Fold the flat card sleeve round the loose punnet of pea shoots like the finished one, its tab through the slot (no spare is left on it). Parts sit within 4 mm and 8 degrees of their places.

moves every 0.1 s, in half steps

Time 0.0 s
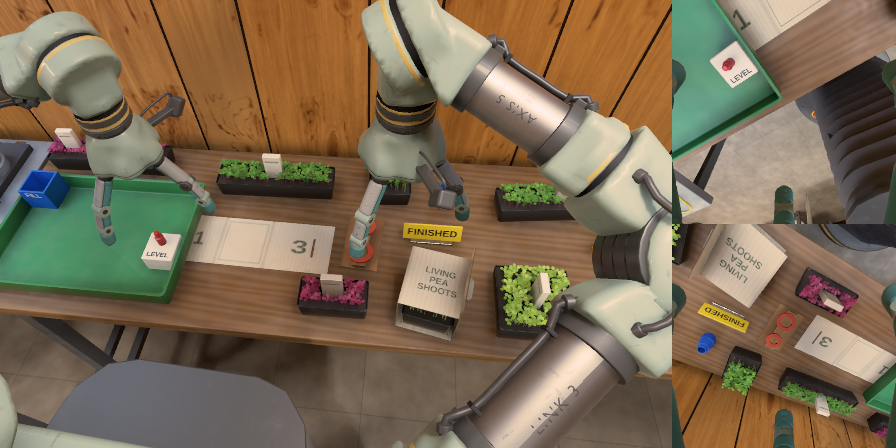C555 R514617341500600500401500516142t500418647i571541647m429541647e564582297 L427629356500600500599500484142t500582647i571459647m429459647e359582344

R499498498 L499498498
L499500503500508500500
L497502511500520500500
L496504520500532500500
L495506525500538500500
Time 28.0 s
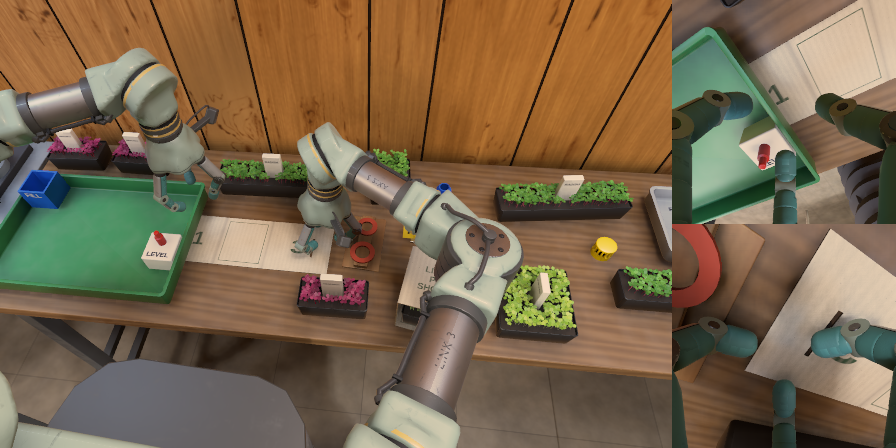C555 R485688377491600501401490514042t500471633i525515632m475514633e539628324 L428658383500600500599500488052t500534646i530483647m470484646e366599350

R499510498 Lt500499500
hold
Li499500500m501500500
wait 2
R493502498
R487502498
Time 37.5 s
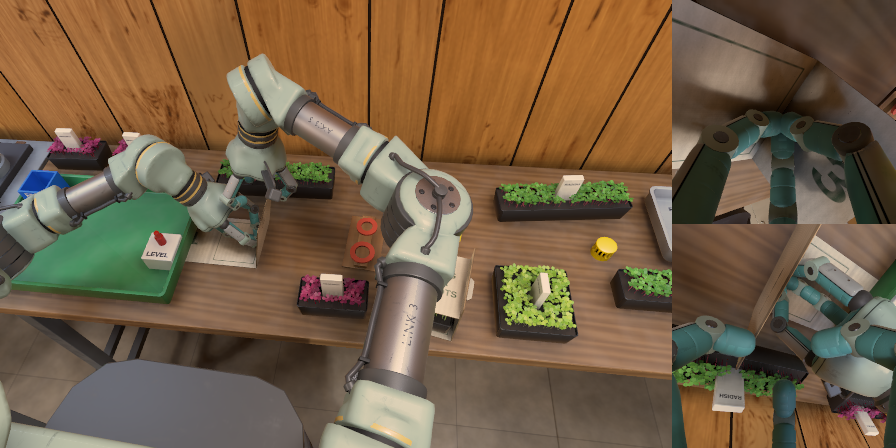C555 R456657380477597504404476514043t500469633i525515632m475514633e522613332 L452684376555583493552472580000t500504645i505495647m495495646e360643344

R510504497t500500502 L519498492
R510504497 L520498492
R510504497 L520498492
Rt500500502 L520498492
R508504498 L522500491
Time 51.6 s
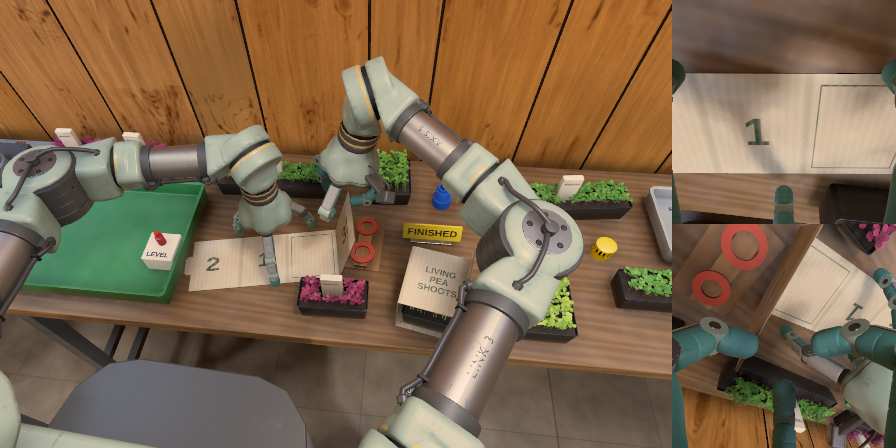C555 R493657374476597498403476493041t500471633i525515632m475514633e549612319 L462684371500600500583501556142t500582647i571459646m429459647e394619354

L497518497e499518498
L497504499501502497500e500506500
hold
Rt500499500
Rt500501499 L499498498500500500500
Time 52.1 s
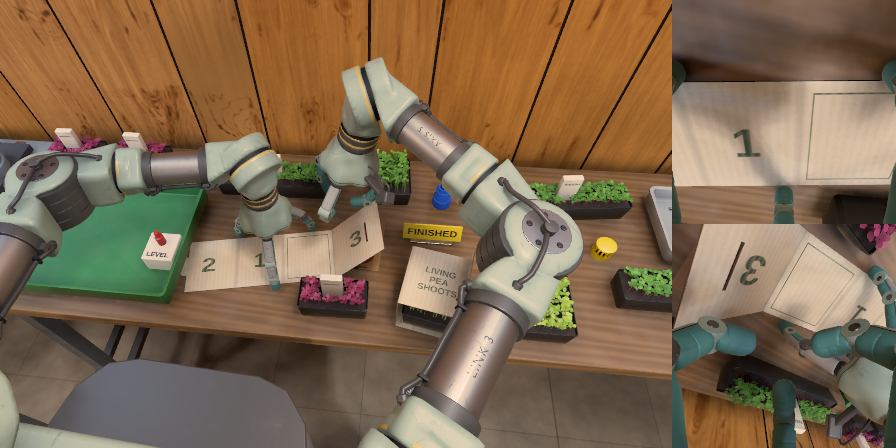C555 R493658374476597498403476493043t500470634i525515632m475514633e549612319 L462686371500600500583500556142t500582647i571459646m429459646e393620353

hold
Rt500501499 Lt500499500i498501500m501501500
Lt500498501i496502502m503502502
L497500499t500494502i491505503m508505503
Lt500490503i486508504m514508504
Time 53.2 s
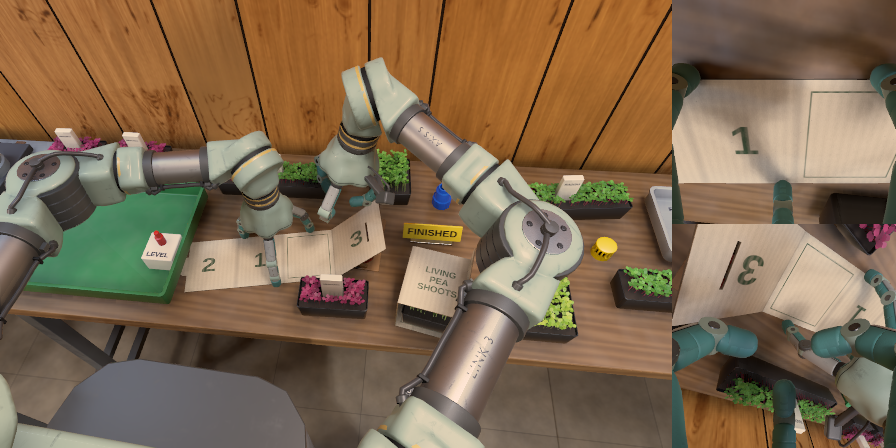C555 R493658374476597498403475493042t500471633i525515632m475514633e549612319 L462686371500600500582500557134t500575649i564464649m435461648e394620353

R499498498 L507504489500484500500t500497500i495502501m505505502
L502504485500478500500t500500499i498500500m501503500
L497504484502476499500t500502499i499498500m498502500
L495504483502478499500t500503499i498495500m496502499
L495504485502482499500i498494500
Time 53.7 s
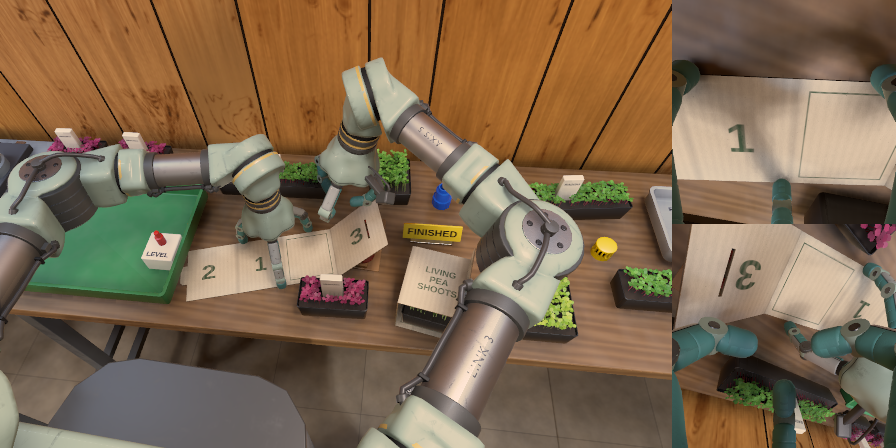C555 R493658374476597498403475493042t500471633i525515632m475514633e549613319 L463686369500600500574500567133t500575648i566465648m437461648e394620353

L495504489500486500500t500504499i503494498m494499498
Li504495498m493499498
L496504495i504494498m492499498
Lm494499499
Lt500501500i501495499m499500500
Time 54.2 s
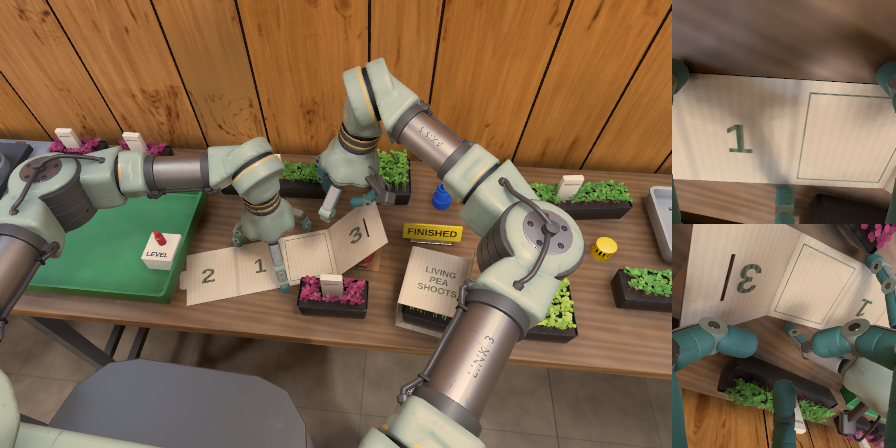C555 R493658374475597498403475493042t500471633i525515632m475514633e549613319 L463686368499600500571500570142t500579647i570461646m428460646e394621353

L497496499500500500500i500496499m502500500
L497496499m503501501
Li499498500
Li499501501
Li499503501
R509498495501498497500 L499496498t500503500i501502501m498499500
R533502492501492491500 L497492499
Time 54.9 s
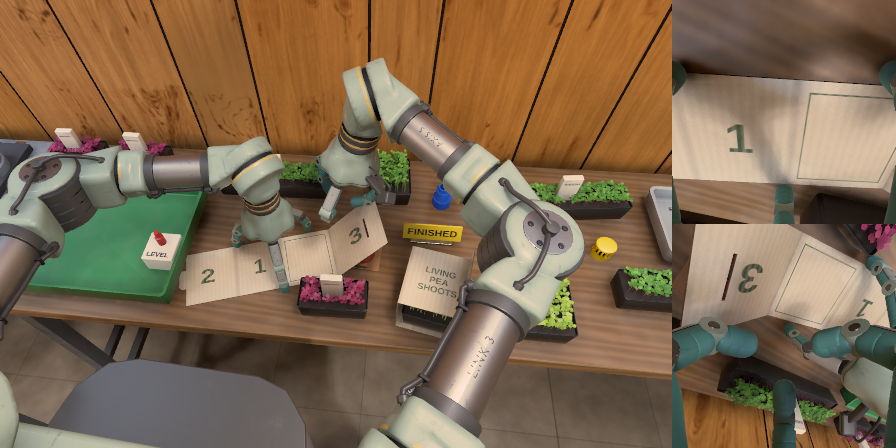C555 R494658374476597498403476492042t500471633i525515632m475514633e549612319 L462686368499600500571501570142t500581647i571459646m430460647e394621353

R560512490502486487500 L495488497500502500500t500502500
R576528487501482483500 L489490497499510498500
R571544486502484485500 L484494496501514497500
R546554488501488489500 L484500496501512497500
R520550492 L491504497
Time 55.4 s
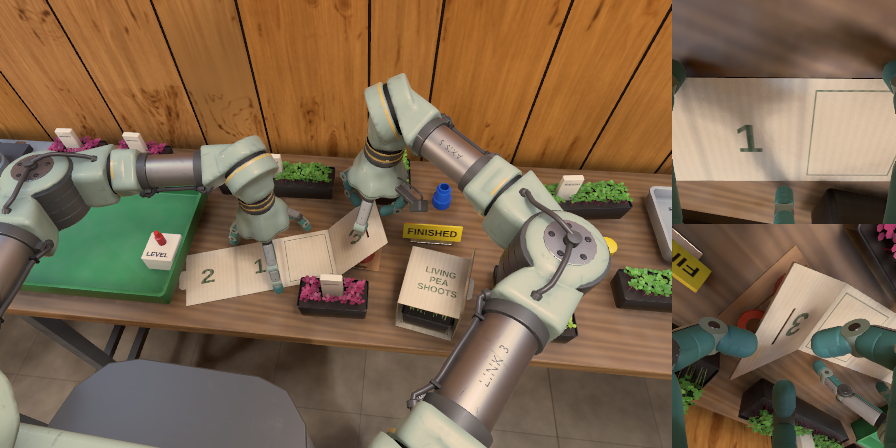C555 R506664372485599498403485483042t500471633i525515632m475514633e554612315 L461685368500600500575500566142t500582647i571459647m429459647e392620354

L493506498
R497514499 L497506499
R497502499 L497504499
hold
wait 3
R496496499 Lm501500500
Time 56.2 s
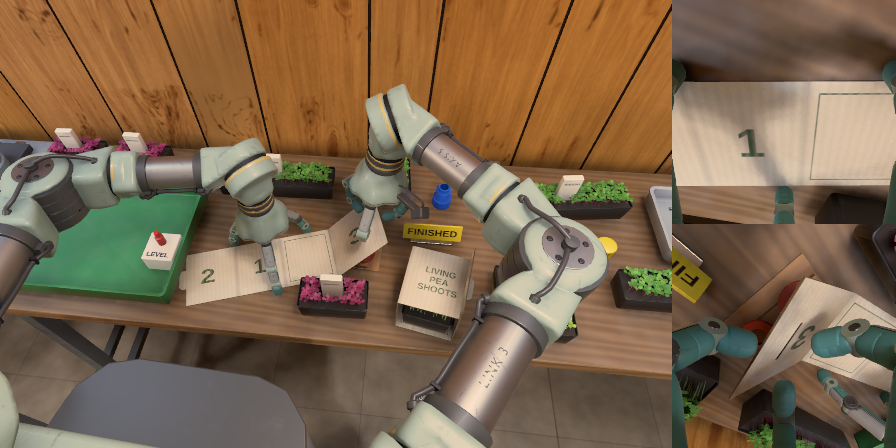C555 R507669372486599497403486482042t500471633i525515632m475514633e555615315 L460686368500600500576500565142t500582647i571459647m429459647e391621353

R494496500 L497500499
hold
hold
hold
R498498501500498500500 L497500497500494500500t500499500i499500500
R497498503500494500500 L497500497500488500500
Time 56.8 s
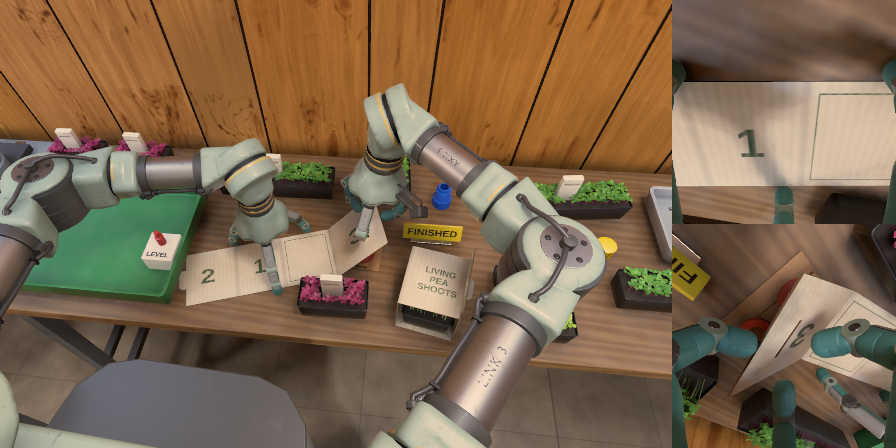C555 R507668372486599497403486482042t500471633i525515632m475514633e554614315 L460686368500600500576500565142t500582647i571459647m429459646e391621353

R495498510500490500500 L496500495500482500500m501500501
R494496514500486500500 L496500493500478500500
R493496519502482499500 L495500491500476500500
R490498522502480499500 L495500489500474500500m501502501
R487498525502478499500 L495500489500474500500
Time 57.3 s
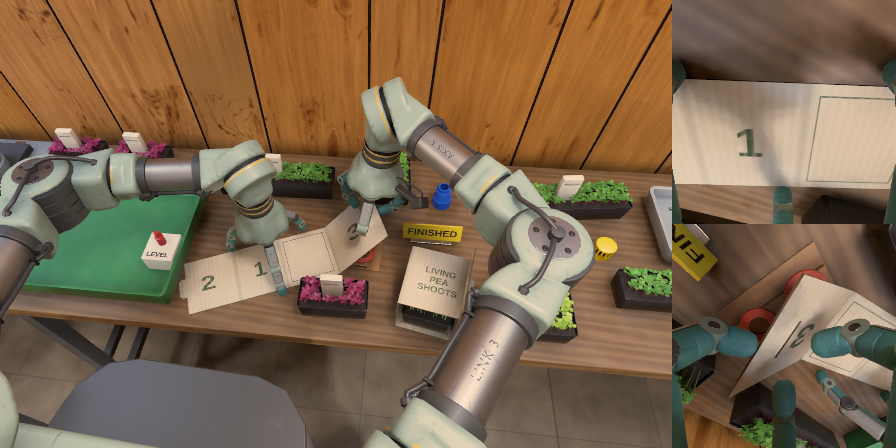C555 R506668375486599496405486472042t500471633i525515632m475514633e551613318 L460686367500600500565500576142t500582646i571459646m429458647e391622353

R485496526499476498500 L492500488500474500500
R483496526499476498500 L490500488500476500500m500502500
R480496525500476500500 L490500488500476500500i499499501
R480498523500478500500 L490500488500478500500m500502500
R481498519500480500500 L490500488500480500500
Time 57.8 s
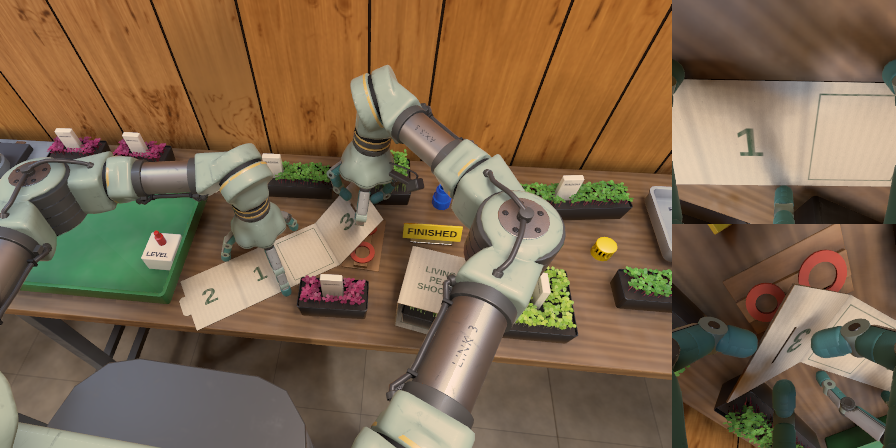C555 R503668381487599494411486456042t500471633i525515632m475514633e544612322 L459686365500600500552500585142t500582646i572458646m429459647e389623353

R483498514500486500500 L491500490500484500500i498500501
R486496509502490499500 L493500492500488500500
R491496505 L496500495500492500500
Li498500500
L497500497
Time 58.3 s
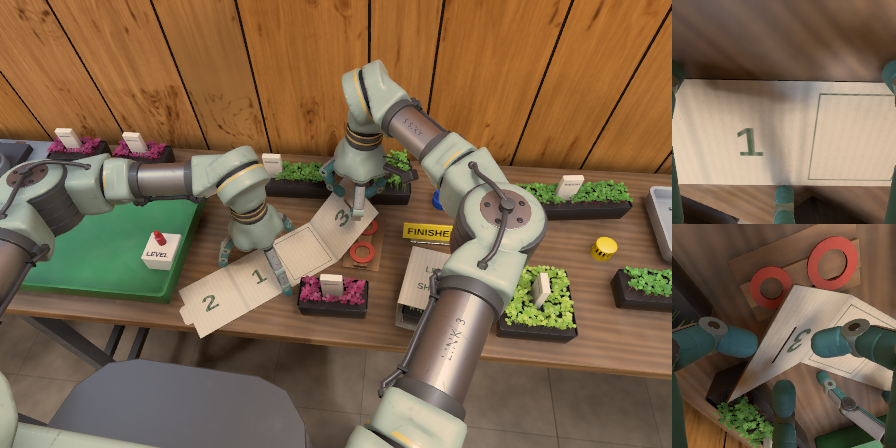C555 R500668383488599493414486450042t500471633i525515632m475514633e541611325 L458686364500600500545500589142t500582646i571459647m429460647e388624353

hold
hold
hold
R494498500500496500500 L496500495500496500500i498501501
R490498501500494500500 L496500493500492500500m499500500
R483498505500488500500 L492500488500488500500
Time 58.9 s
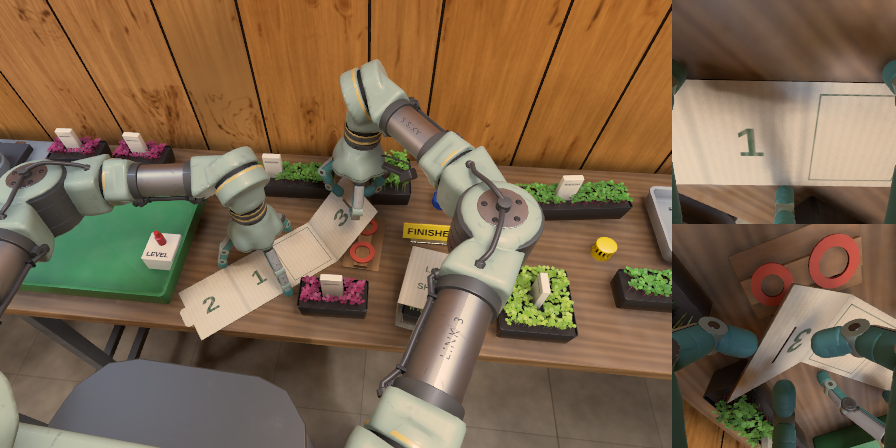C555 R500669384488599493416486448042t500471633i525515632m475514633e540611325 L457686364500600500543500590142t500582646i571459647m429460647e388624353

R477496507500484500500 L489500485500484500500m500499500
R471496507500480500500 L483500480500480500500
R463496507500478500500 L480500475500478500500
R455498503500478500500 L474500470500476500500i499499500
R451498498500478500500 L469500468499476498500
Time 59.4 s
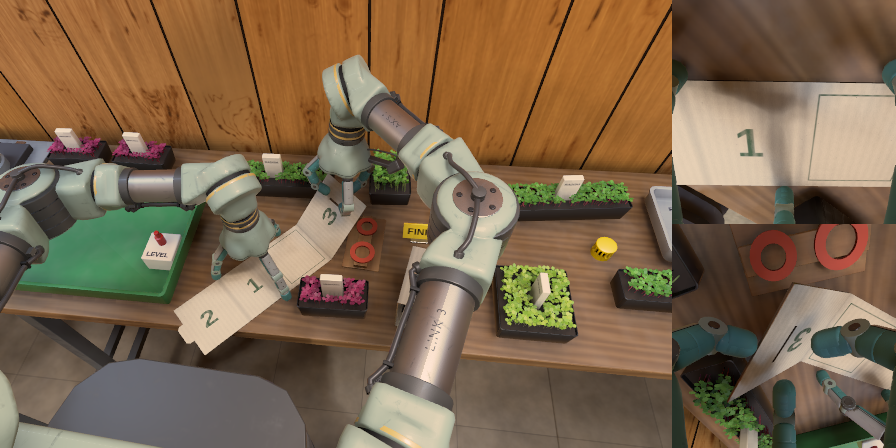C555 R493668385489599491424486437042t500471633i525515632m475514633e534610328 L454686360500600500530500595142t500582646i570460647m428459646e385625353

R450498493500480500500 L467500466499480498500
R448498487500484500500 L464500465500482500500i500499500m501500500
R450498482500486500500 L462500464500486500500
R452498479500490500500 L462500466500490500500
R456498480500492500500 L463500468500492500500
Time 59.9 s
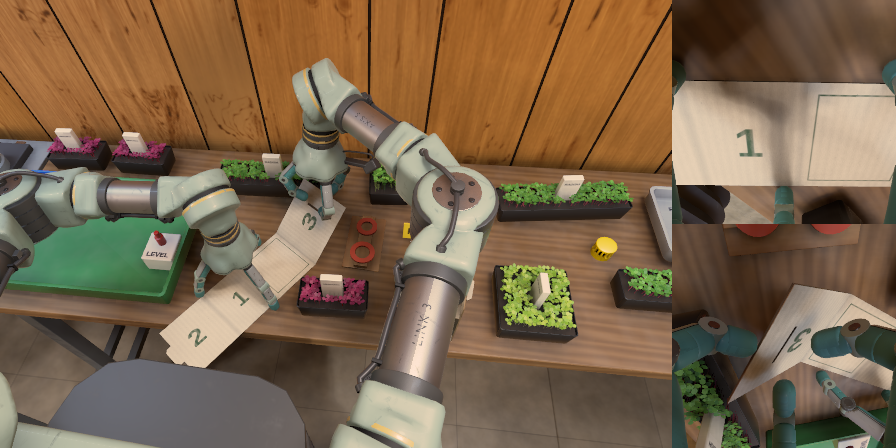C555 R483669383490599490431486429042t500471633i525515632m475514633e529610330 L447686354500600500520500598142t500582646i571459647m429459646e377627352

R462498480500494500500 L466500473500494500500
R474498485 L477500480m501500501
hold
L494500494
hold
hold
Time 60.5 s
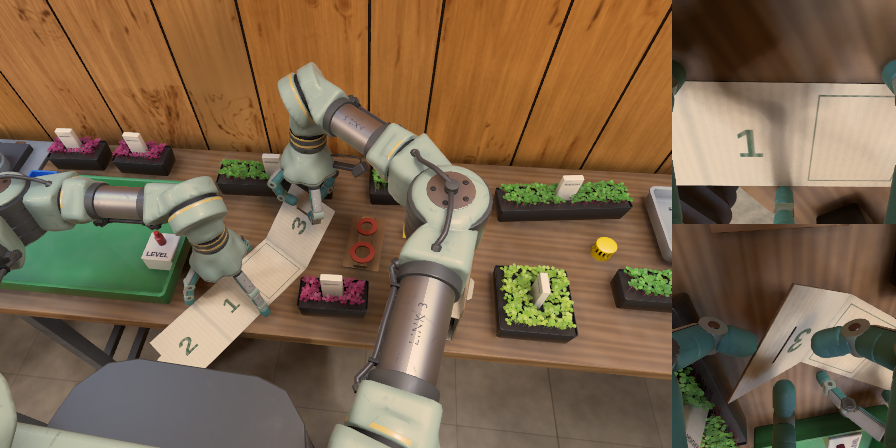C555 R479669381490599490432486428042t500471633i525515632m475514633e527610331 L444686351500600500518500598142t500582646i570459647m428459647e373628351

Li501500500
Lm502500500
hold
Lm502500500
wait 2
R515474502 L499480498
R533448505 L499454498
R556420506 L499416498
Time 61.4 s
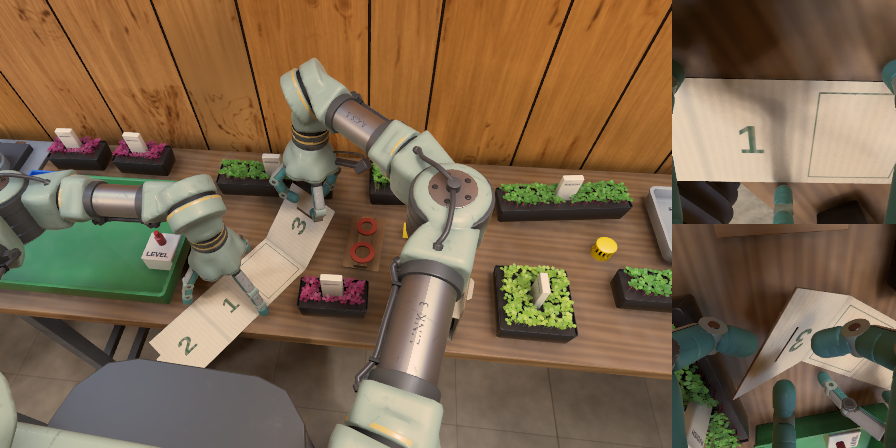C555 R481666382490599490432486428042t500471633i525515632m475514633e528608330 L443684351500600500518500598142t500582647i571459647m430459647e373626352

R575406498500504500500 L499388498m499500500e502434508
R596408491501512497500 L499370496e506422506
R609420487501524496500 L501366496
R622442483500540494500 L501380496
R630464481500554492500 L499404498t500501500
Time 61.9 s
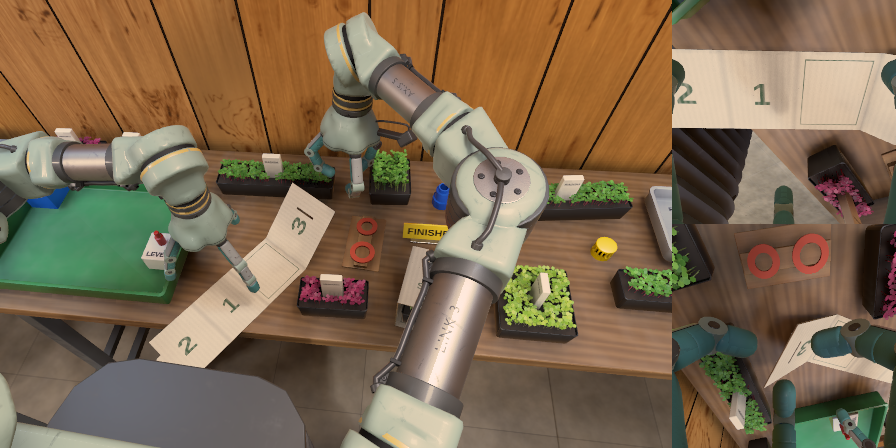C555 R500649381491599491424487436042t500471633i525515632m475514633e539597324 L443660351501600500518500598142t500581647i571459647m429459646e374611353

R636482479499564490500 L499440498
R638492478499570490500 L499468498
R638496478499572490500
R637498476499574490500
R637498476501574489500
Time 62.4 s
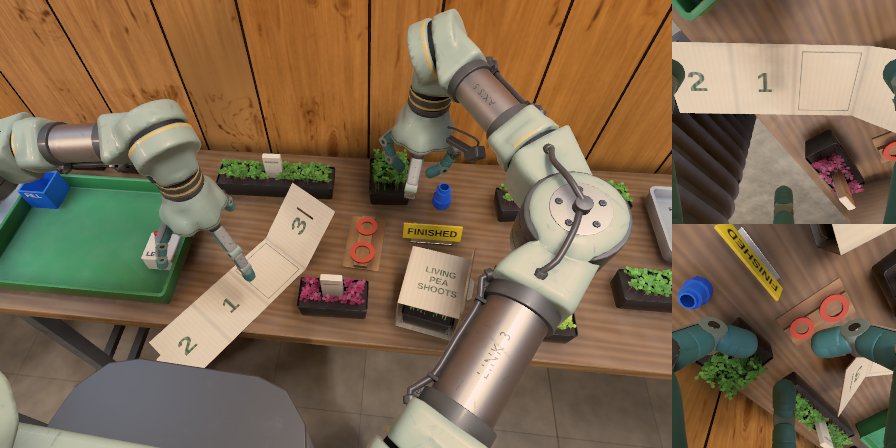C555 R528647377494600494403493478042t500471633i525515632m475514633e554596313 L444653351500600500518500598142t500583647i571459647m429459646e374606352

R637498476501574491500
R637496476501574491500
R635496477501574491500
R633496478504572492500
R630498479504570492500
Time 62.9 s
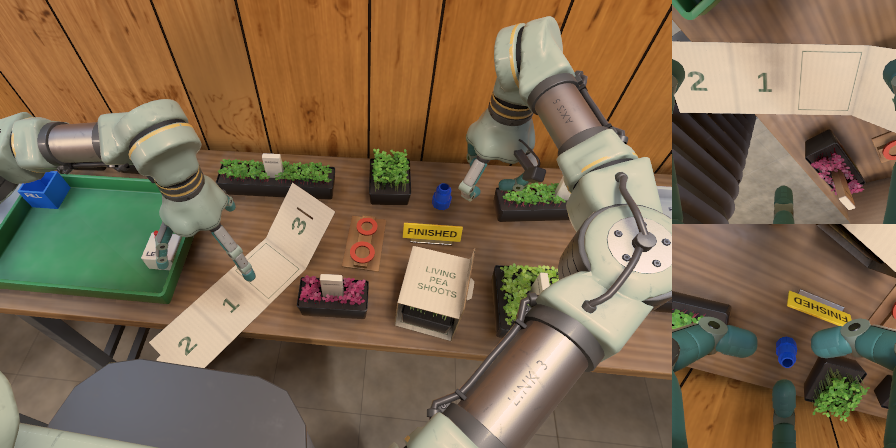C555 R554647373497600497403498525042t500471633i525515632m475514633e563597304 L444653351500600500518500598142t500583647i571459647m429459646e374606352

R614498482505562494500
R591498484503550495500
R557496489503532497500
R527496492501516497500
R507496496
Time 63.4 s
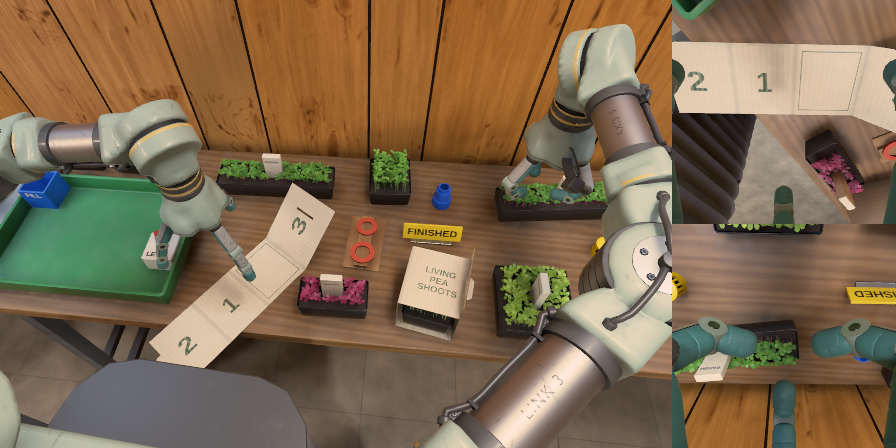C555 R574648371499600500419499559042t500471633i525515632m475514633e567598300 L444653351500600500518500598142t500583647i571459647m429459646e374606352

hold
hold
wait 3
R495496497
hold
R495496497
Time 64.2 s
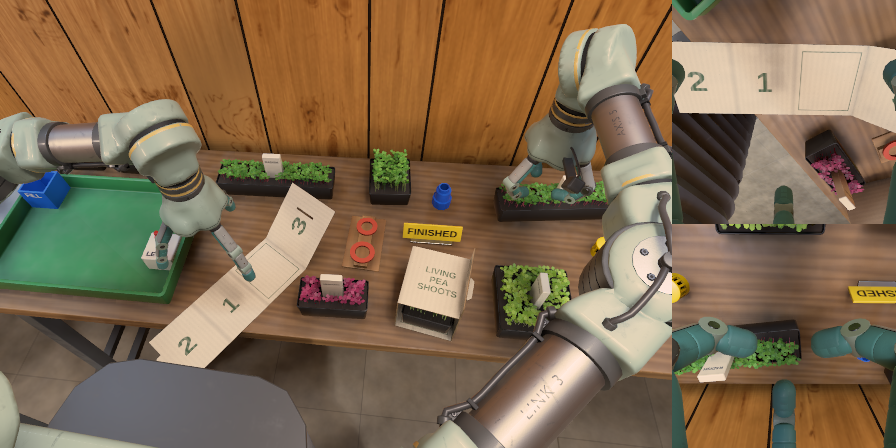C555 R575648371500600500420500559042t500471633i525515632m475514633e567598300 L444653351500600500518500598142t500583647i571459647m429459646e374606353

R495496497
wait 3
Rt500498502i502501502m498501502
Rt500487510i511507510m488507510
Rt500469515i528516515m471516515
Rt500457512i538522512m462522512
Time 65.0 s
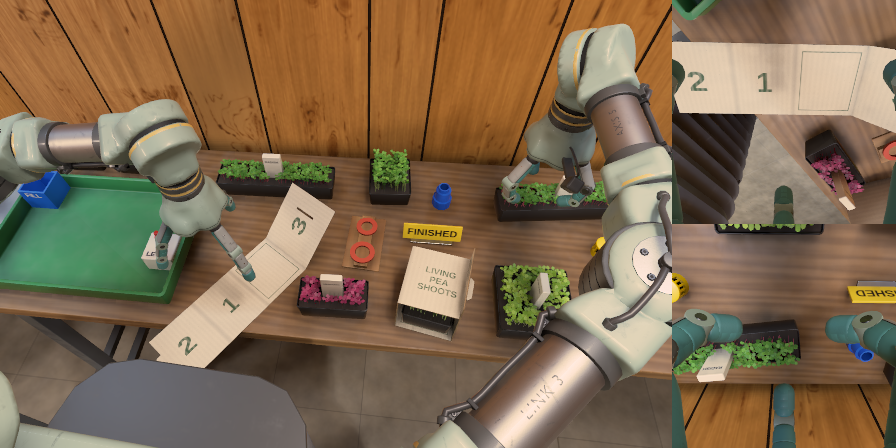C555 R574648371500600500420500559081t500451646i542524645m458524645e567598300 L444653351500600500518500598142t500583647i571459647m429459646e374606353

Rt500464505i534520505m466520505
Rt500476499i522513499m478513499
Rt500488498
hold
Rt500496499
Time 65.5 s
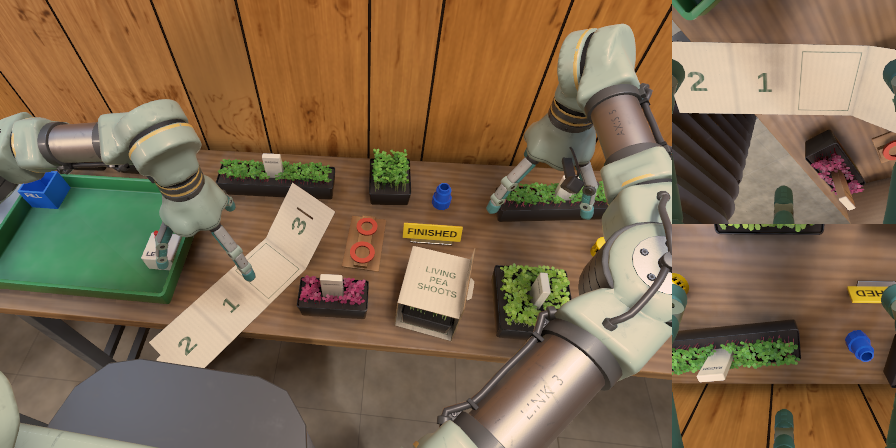C555 R574648371500600500420500560142t500418647i570541646m429541647e567598300 L444653351500600500518500598142t500583647i571459647m429459646e374606353

Rt500499500
hold
Rt500495498i498499500m501499500
Rt500495497i495497501m504498501
hold
Ri495497501m504497501
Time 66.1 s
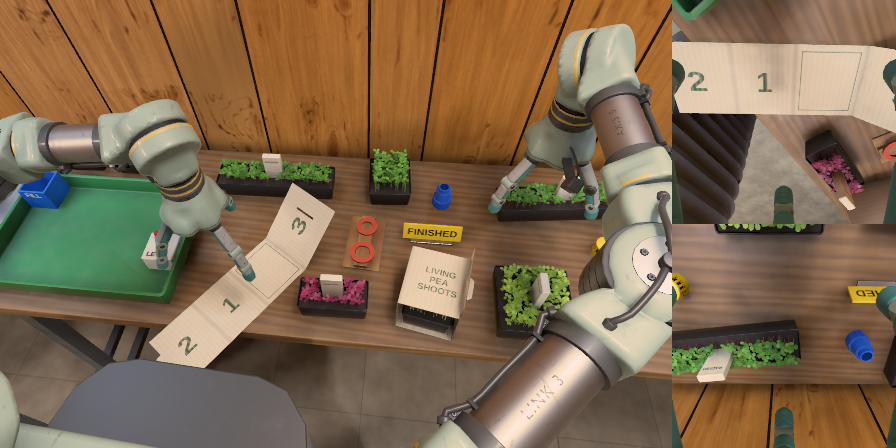C555 R574648371500600500420500560142t500413644i567539647m432539647e567598300 L444653351500600500518500598142t500583647i571459647m429459646e374606353

Ri495497501m504497501
Ri495497500m504498500
Ri495497500m504498500
Ri495497500m504498500
Ri495497500m505497500
Ri495497500m505497500
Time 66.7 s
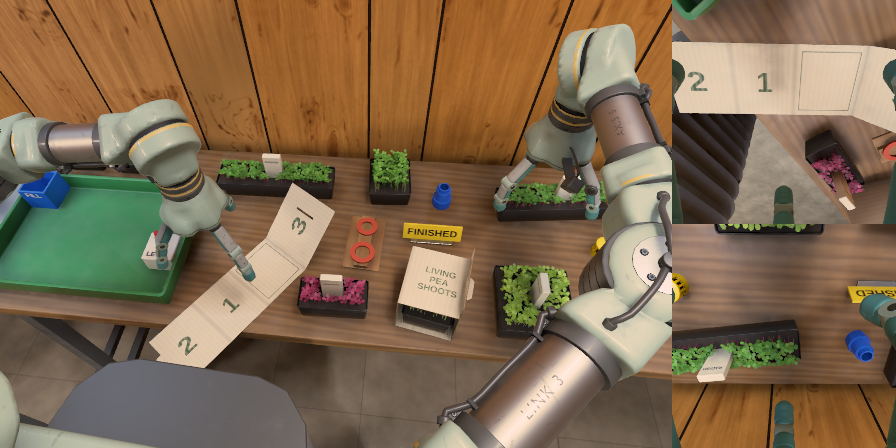C555 R574648371500600500420500559133t500412644i557533648m440535648e567598300 L444653351500600500518500598142t500583647i571459647m429459646e374606353

Ri495497500m505497500
Ri495497499m505497499
Ri496497499m505497499
Ri497498499m505497499
Rm504498499
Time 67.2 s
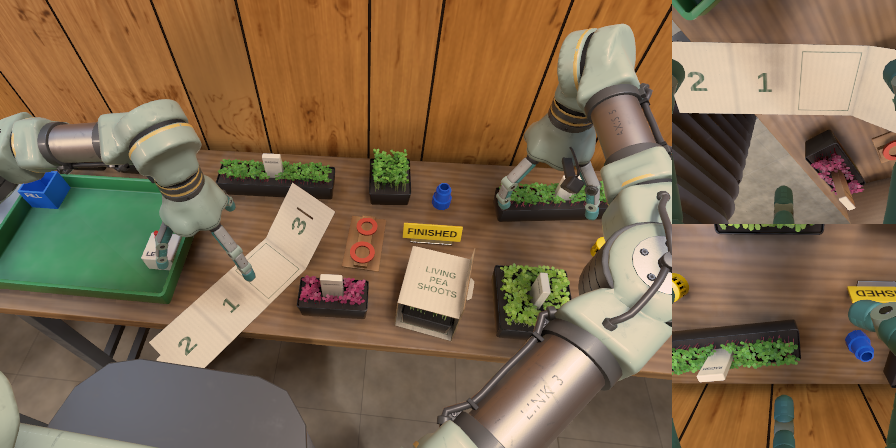C555 R574648371500600500420500559122t500412644i551529647m447530647e567598300 L444653351500600500518500598142t500583647i571459647m429459646e374606353

B499499504
Rt500499500 B496495515
B492490530
B489486543
Rt500499500 B486482554
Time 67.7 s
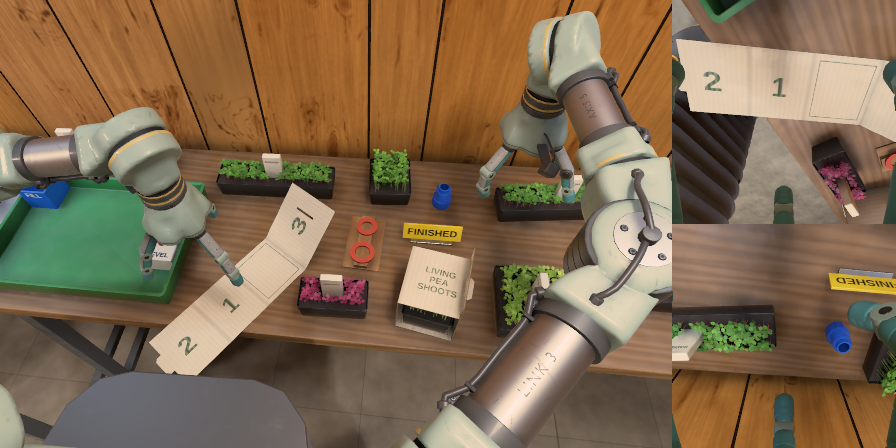C555 R565648379500600500414500551121t500411644i551529646m450529646e565598306 L437653346500600500508500600142t500583647i571459647m429459646e369606344

B483479563
B482477570
B482476574
B481475575
B481475573
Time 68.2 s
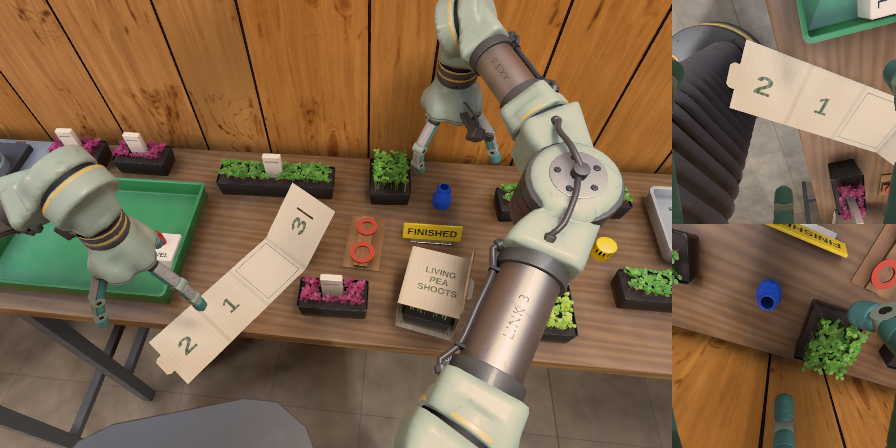C555 R537648396500600500404500527121t500410643i551529646m450529646e556598326 L422653331500600500481500598142t500583647i571459647m429459646e357606311

B483477569
B485480561
B487484551
B490487540
B493491527
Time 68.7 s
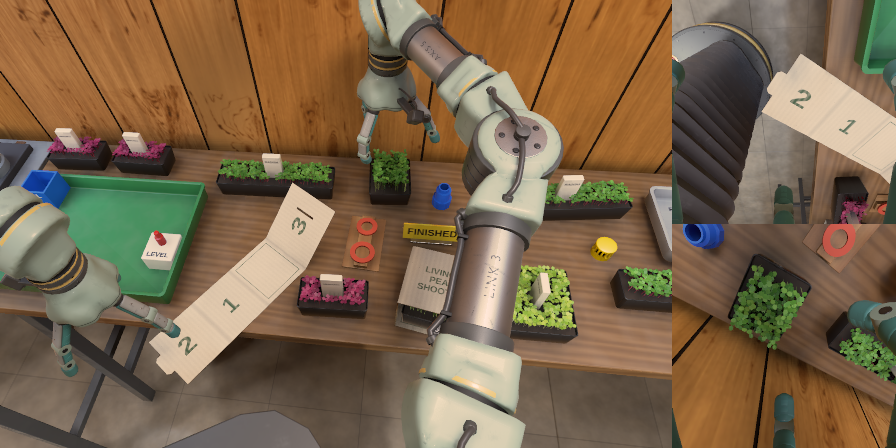C555 R513647404500600500400500507121t500410643i551529646m450529646e545598340 L413653317500600500462500593142t500583647i571459647m429459646e354606283

B497496513
hold
hold
hold
hold
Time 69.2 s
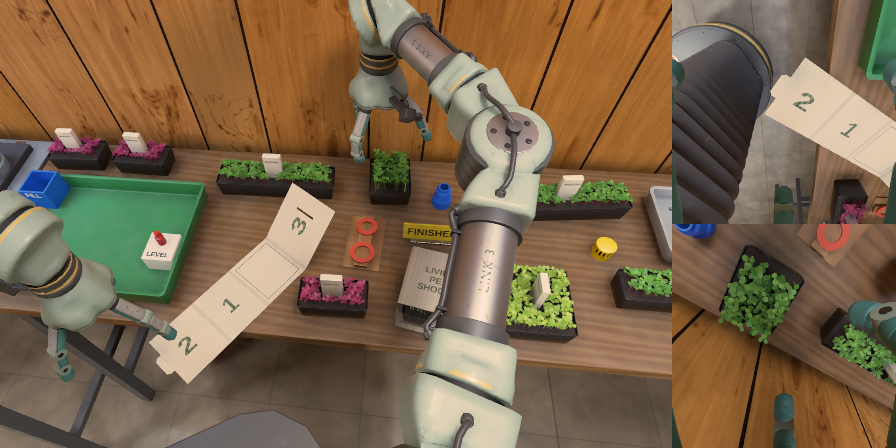C555 R512648405500600500400500506121t500410643i551529646m450529646e543598341 L413653317500600500461500592142t500583647i571459647m429459646e354606280

hold
hold
hold
hold
hold
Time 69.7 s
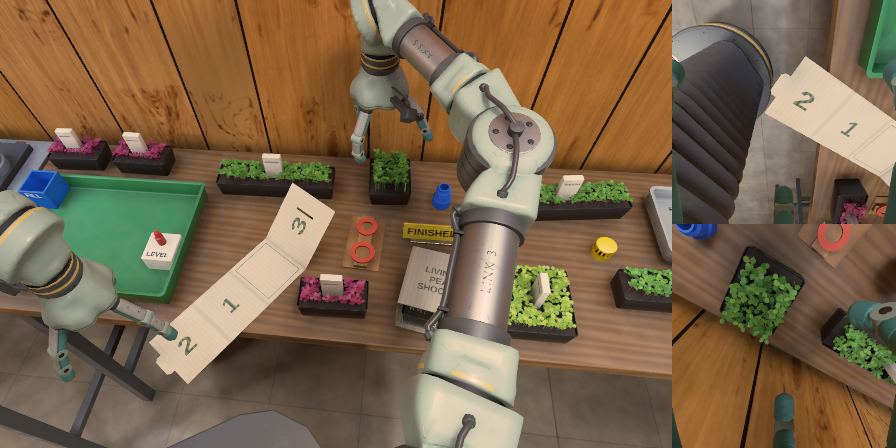C555 R512648404500600500400500506121t500410643i551529646m450529646e544598341 L413653317500600500461500592142t500583647i571459647m429459646e354606281

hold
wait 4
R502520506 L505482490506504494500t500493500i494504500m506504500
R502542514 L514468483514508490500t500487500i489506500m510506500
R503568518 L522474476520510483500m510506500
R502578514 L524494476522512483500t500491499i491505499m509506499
